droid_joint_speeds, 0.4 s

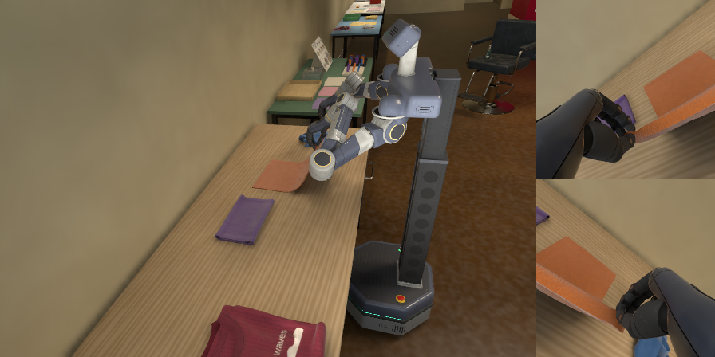R joints 40 78 -62 137 56 -115 75, 372 -132 1106, 7 0 -100, 100 0 7, 0, tips 17 45 122, 21 53 125, 4 54 125, -12 49 122, -27 52 109. L joints 39 78 -62 136 56 -116 76, 373 130 1107, 7 0 -100, -100 -1 -7, 0, tips 16 -41 123, 22 -56 126, 4 -55 125, -12 -49 122, -28 -52 109. Torso joints 620. Base. Camera 114 1456 1801, 30 -79 -54, -95 -30 -9

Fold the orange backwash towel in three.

[0.05, 0.03, -0.17, 0.06, 0.01, 0.07, 0.15, 1.00, 0.000, 0.000, 0.000, 0.000, 0.000, 0.000, 0.000, 0.000, 0.000, 0.000, 0.000, 0.000, 0.000, 0.000, 0.000, 0.11, 0.00, -0.18, 0.03, -0.01, 0.19, 0.02, 1.00, 0.000, 0.000, 0.000, 0.000, 0.000, 0.000, 0.000, 0.000, 0.000, 0.000, 0.000, 0.000, 0.000, 0.000, 0.000, 0.000, 0.000, 0.000, 0.000]
